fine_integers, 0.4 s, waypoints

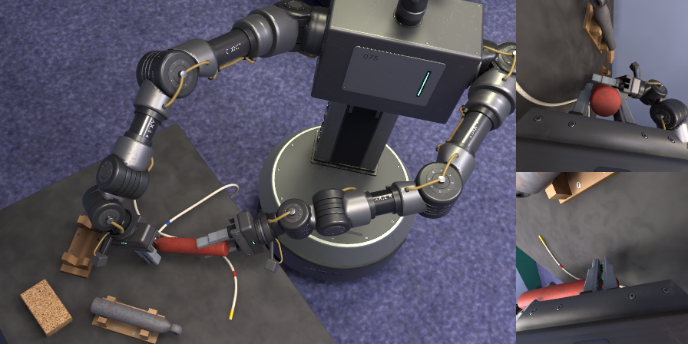R 641 -457 38, 6 47 -88, -12 -87 -47, 6. L 616 -342 99, 37 -86 -34, -2 -37 93, 35. Camera 1231 -226 1524, -50 -2 -86, -19 98 8
64083,-45747,3758,-26428,1803,-396,567,61560,-34234,9900,19217,2304,3825,3474

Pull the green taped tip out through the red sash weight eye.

59715,-50253,3693,-27660,7248,-865,0,57462,-35494,9692,19013,841,2729,11
